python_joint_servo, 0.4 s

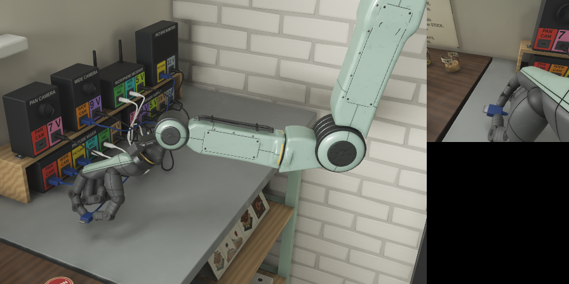R joints -24 4 95 8 -52 35, 582 296 44, 2 53 -85, 100 -5 0, 6, tips 21 38 128, 24 73 132, 8 54 75, -13 51 67. Torso joints 723. Base. Camera -47 1004 707, 39 -80 -46, -90 -45 2
arm.servo_j([-0.417, 0.067, 1.654, 0.138, -0.906, 0.618])
arm.gripper.move(0.006)
arm.move_thumb(0.021, 0.038, 0.128)
arm.move_index(0.024, 0.073, 0.132)
arm.move_middle(0.008, 0.054, 0.075)
arm.move_ring(-0.013, 0.051, 0.067)
torso.move(0.723)
base.move(0.000, 0.000, 0.000)

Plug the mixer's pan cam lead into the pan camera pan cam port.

arm.servo_j([-0.455, 0.177, 1.603, -0.024, -0.965, 0.804])
arm.gripper.move(0.000)
arm.move_thumb(0.026, 0.067, 0.111)
arm.move_index(0.031, 0.044, 0.112)
